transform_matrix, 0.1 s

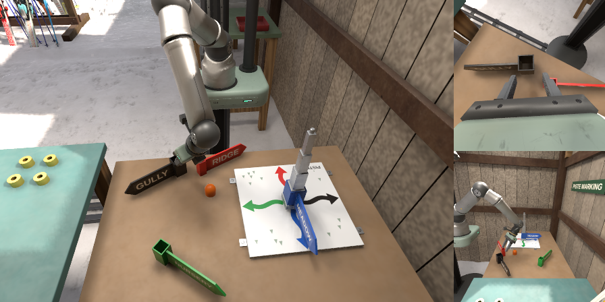R 455 -150 107, -47 -31 -83, -56 83 0, 55. Base. Camera 1100 -88 740, -72 9 -69, 11 99 1
matrix: -0.684 -0.558 -0.470 0.455 -0.461 0.830 -0.314 -0.150 0.565 0.002 -0.825 0.107; gripper: 0.055
base: 0.000 0.000 0.000

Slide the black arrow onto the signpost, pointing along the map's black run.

matrix: -0.700 -0.529 -0.481 0.450 -0.437 0.849 -0.297 -0.163 0.565 0.002 -0.825 0.094
